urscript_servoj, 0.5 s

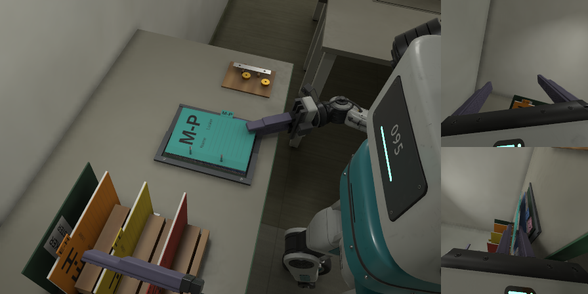R joints -44 -9 30 124 -72 54 -14, 334 -249 41, 91 41 -4, -1 -9 -100, 17. L joints 4 23 12 142 -152 58 33, 523 277 297, 99 -16 -4, -12 -89 44, 128. Torso joints 378. Base. Camera 379 325 735, 3 -59 -81, -99 -14 6
servoj([-0.7743, -0.1548, 0.5182, 2.1565, -1.2502, 0.9454, -0.2477]) # right
rq_move(222) # right
servoj([0.0754, 0.4027, 0.2170, 2.4810, -2.6539, 1.0172, 0.5735]) # left
rq_move(0) # left
set_torso([0.378])
set_base([0.000, 0.000, 0.0000])

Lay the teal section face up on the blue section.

servoj([-0.8618, -0.0917, 0.6790, 2.1484, -1.0536, 1.1543, -0.4040]) # right
servoj([0.0771, 0.4024, 0.2150, 2.4797, -2.6555, 1.0178, 0.5735]) # left
set_base([0.000, 0.000, 0.0001])
